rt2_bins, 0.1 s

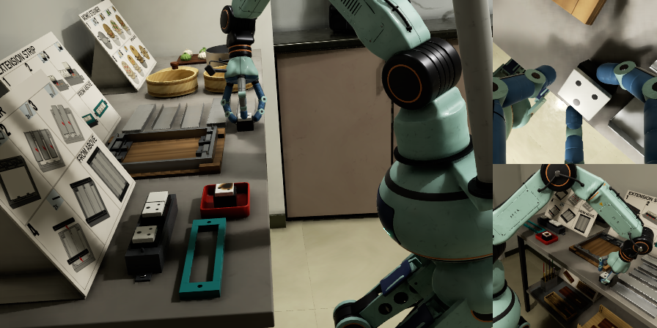R 337 -283 38, 0 46 -89, 0 -89 -46, 45, tips 0 -29 147, 28 16 147, -28 15 147. Base. Camera 272 1210 510, 4 -93 -38, -100 -1 -9

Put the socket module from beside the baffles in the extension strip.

0 128 128 128 128 128 128 175 128 128 128 126 127 127 131 126 127 128 128 128
